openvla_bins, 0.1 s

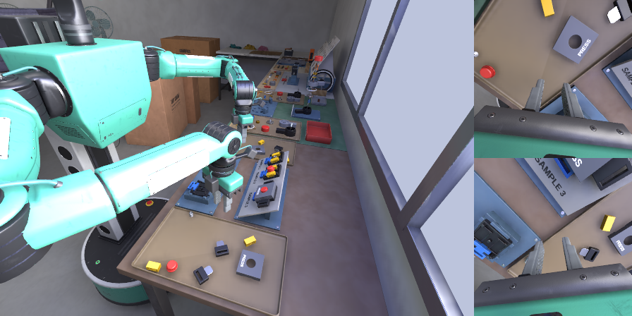R -42 129 601, -3 82 57, 70 42 -57, 31. L 19 -86 918, -3 82 57, 35 54 -77, 30. Base. Camera 521, 3 -82 -57

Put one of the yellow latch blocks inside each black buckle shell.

140 136 119 128 140 136 73 142 124 137 129 113 117 70 128 128 128
